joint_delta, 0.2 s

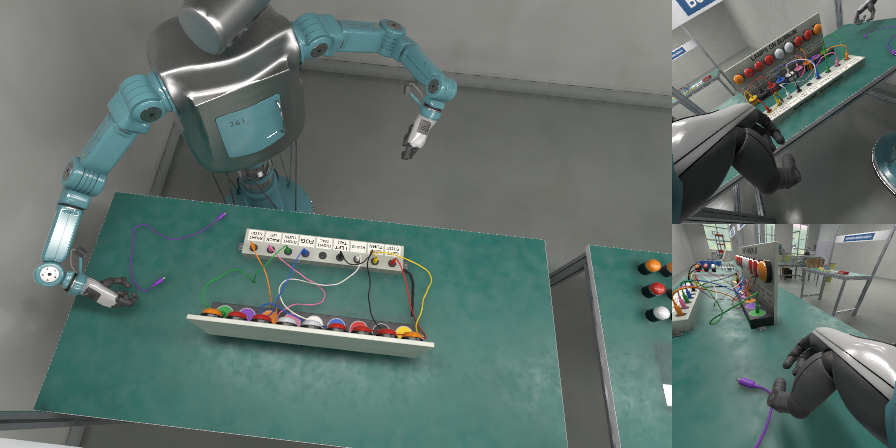R joints -2 52 22 58 102 -81 -44, 339 -525 59, -10 59 -80, 99 16 0, 9, tips 18 30 106, 18 64 107, 6 44 74. L joints -7 66 18 104 100 -76 -30, 371 400 189, -17 -20 -97, -77 64 0, 10, tips 18 -29 106, 18 -65 107, 6 -44 74. Torso joints 351. Base. Camera 912 -198 1293, -35 23 -91, 49 87 3

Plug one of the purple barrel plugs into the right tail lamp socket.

R503484493488492510481501t501500500i500500500m499500500 L500500500500500500500499t500500499i500500500m500500500 B500500500
